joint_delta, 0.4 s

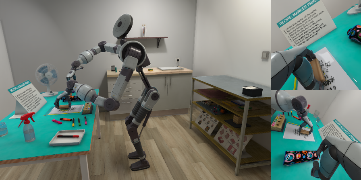R joints 132 59 -130 102 -66 30 150, 708 -279 170, -1 -1 -100, 57 82 -1, 12, tips 24 35 133, 26 81 135, 9 54 93. L joints 48 12 -29 101 5 -83 32, 743 44 31, -1 -3 -100, -100 0 1, 86, tips 21 -4 153, 34 -110 154, 9 -111 154. Torso joints 467. Base. Camera 292 1762 619, -15 -95 -26, -99 16 -3

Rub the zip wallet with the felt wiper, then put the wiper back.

R499500501498502500498499t500500500i500501500m500500500 L512504465481486504523485t501478500i499511500m500511499 B500500500
